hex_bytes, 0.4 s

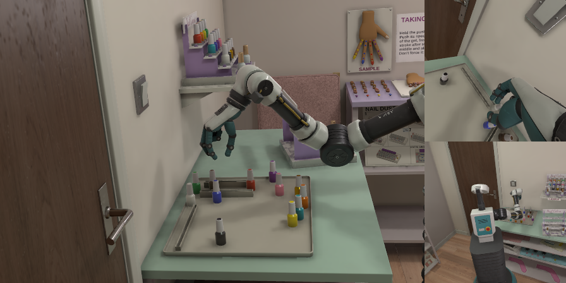R -19 501 1418, -2 100 1, -97 -2 -24, 24, tips 14 27 124, 24 66 126, 7 66 125, -10 40 66, -22 39 60. Base. Camera 691, -3 31 95, 100 8 0

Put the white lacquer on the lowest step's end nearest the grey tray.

52FA83A0482B826B69C07800800800800800800800800800800800800800800800800800800
